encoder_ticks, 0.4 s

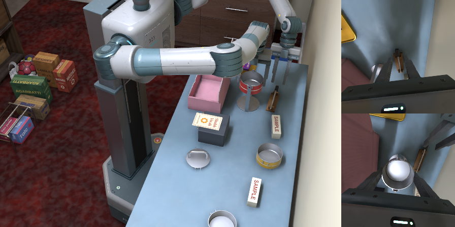R joints 103 -12 -104 90 -77 74 -7, 459 205 141, 0 -1 -100, 96 28 0, 99. L joints 100 67 -117 110 -77 55 -44, 541 344 71, 7 -36 -93, 98 19 0, 40. Torso joints 737. Base. Camera 903 -1087 1325, -39 57 -72, 85 53 -4
3218,1914,866,3077,1168,2892,1965,99,3181,2814,718,3297,1167,2679,1547,40,737,0,0,2048

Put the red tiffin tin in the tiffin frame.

3160,1902,814,3069,1113,2849,1978,89,3181,2814,718,3297,1167,2679,1547,40,737,0,0,2048
